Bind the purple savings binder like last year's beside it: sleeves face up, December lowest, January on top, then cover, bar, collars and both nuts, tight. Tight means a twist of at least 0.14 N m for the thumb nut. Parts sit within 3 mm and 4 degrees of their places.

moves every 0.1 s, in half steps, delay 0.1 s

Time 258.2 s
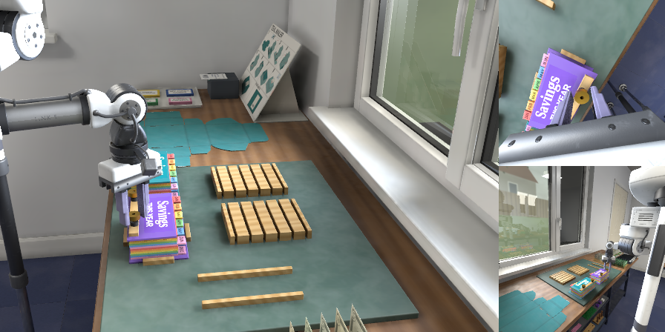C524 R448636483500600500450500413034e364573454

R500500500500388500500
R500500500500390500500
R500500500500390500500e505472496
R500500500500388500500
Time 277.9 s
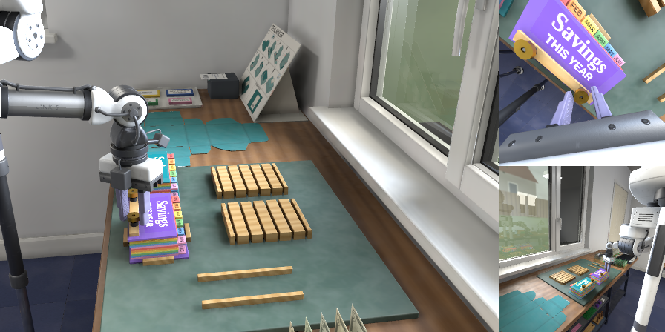C524 R448637483500600500598500481034e367559452

R500500500500398500500e507476500
R500500500500398500500
R500500500500404500466
R500500500500442500500
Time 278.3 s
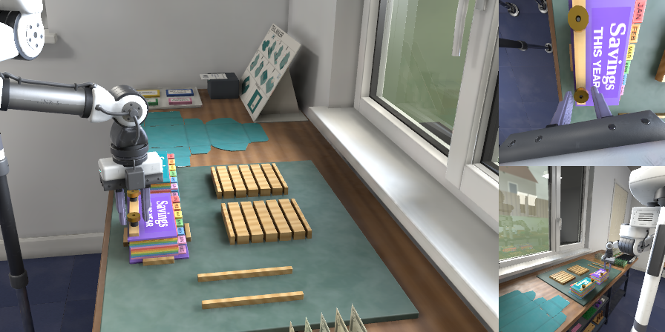C524 R449637484500600500583500555034e368555451

R500500500500480500500
hold
hold
hold
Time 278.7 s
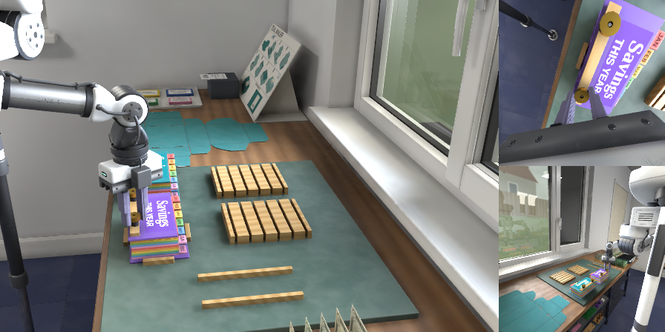C524 R449637483500600500573501569025e368554451

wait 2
R500500500500546500500
R500500500500592500500e491512499
R500500500500610500500
R500500500500610500500
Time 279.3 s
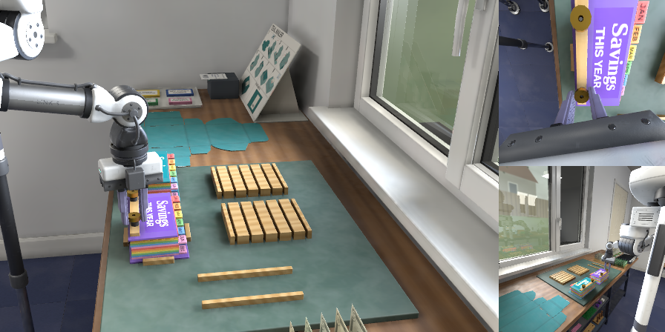C524 R448637483500600500598500521025e367557451

R500500500500610500500
R500500500500612500500e496520502
R502500501500612500500
R502500501499610502500
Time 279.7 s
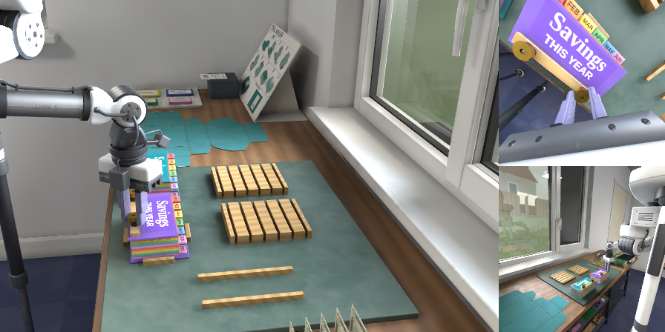C524 R448637483500600500581500441025e366562452

R503498499500610500500e494520501
R503500499500612500500
R503500499500612500500
R503500499500610500500
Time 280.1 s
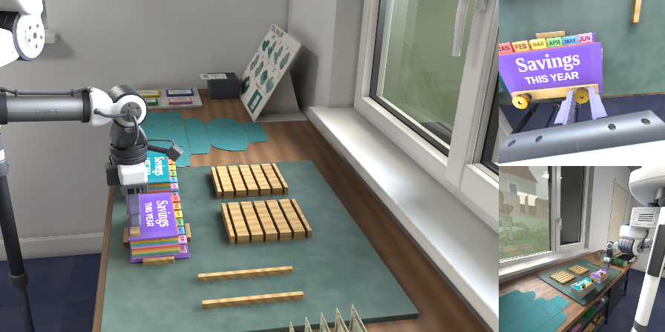C524 R448637484500600500511500401025e365568452

R501500498500610500500e495522504
R501500498500612500500
R501500498500612500500
R501498498500608500500
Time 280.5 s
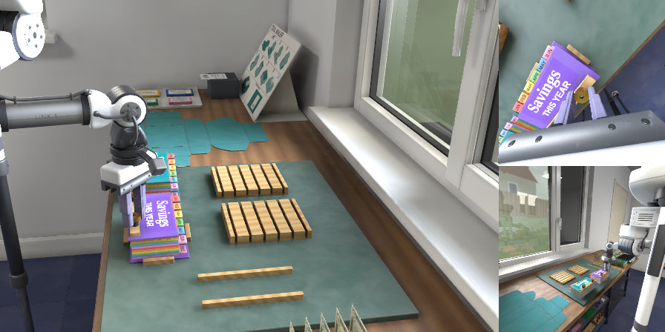C524 R448637484500600500433500426025e364574454

R502498497498592499500
R502498497498574499500e500518504
R502498497500566500500
R502498497500564500500
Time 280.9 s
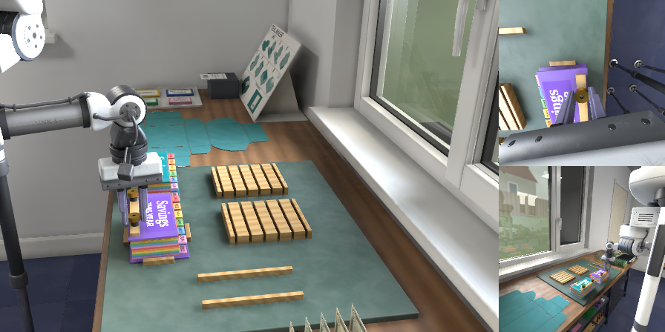C524 R448637484500600500403500477025e363579455

R501498498500562500500
R500498500500554500500e500512504
R499500502500532500500
hold
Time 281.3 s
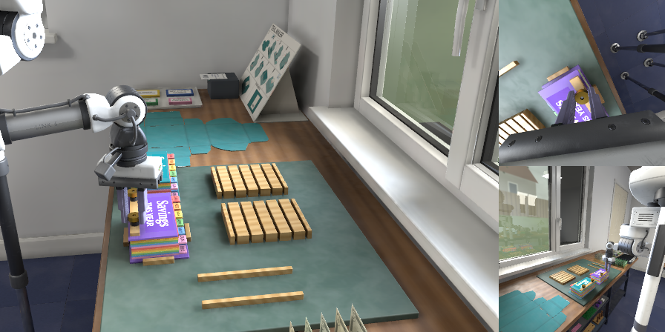C524 R448637483500600500401500514023e363582456

R502500501500502500500
hold
R502500501500502500516
hold
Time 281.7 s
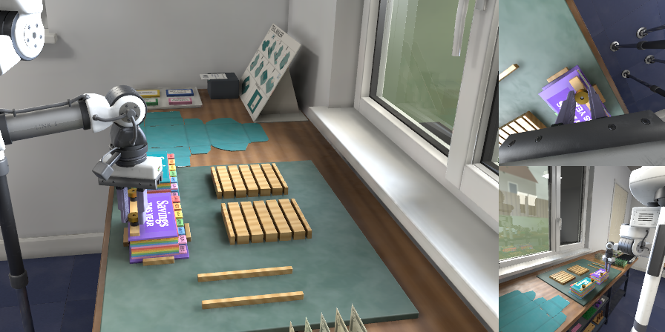C524 R448637483500600500401500515023e363582456

R502500501500500500500
hold
hold
hold
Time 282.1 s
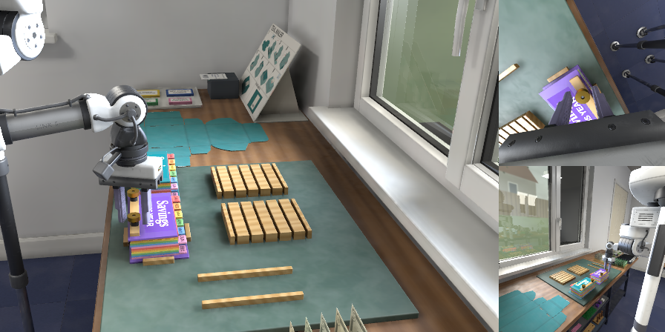C524 R449637483500600500401500515039e363582456

R498496499
R500480500
R502462497500500500517
R513444482
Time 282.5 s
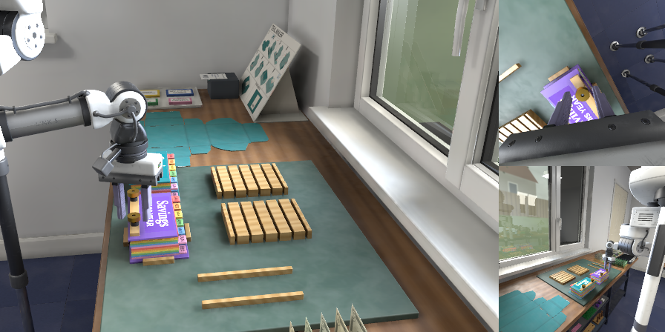C524 R449632483500600500401500515053e364580455

R525434471500500500523
R535438463
R537450459500500500515e531464488
R528464466
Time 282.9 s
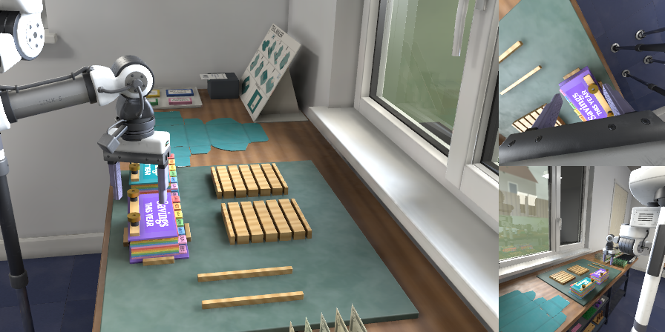C524 R455619475500600500401500515085e369573453

R519474477
R509486489
R504498498
hold
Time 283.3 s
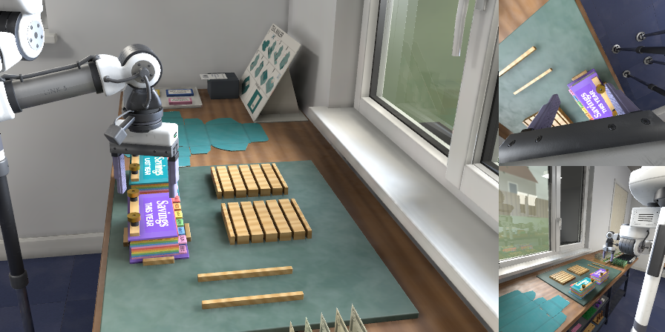C524 R458616472500600500401500515085e372571452

R500500500
hold
hold
hold
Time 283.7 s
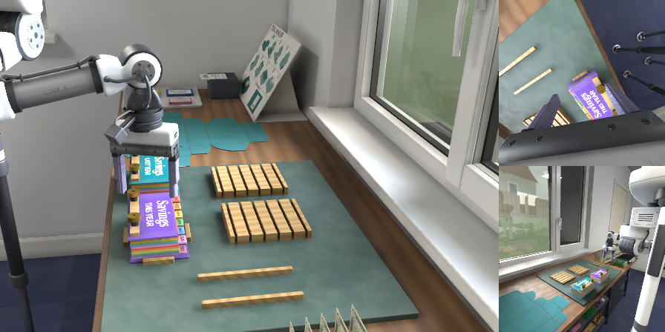C524 R458616472500600500401500515085e372571452

hold
hold
hold
hold
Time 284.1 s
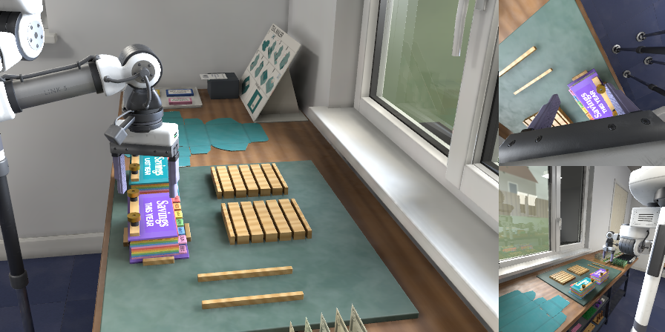C524 R458616472500600500401500515085e372571452

done
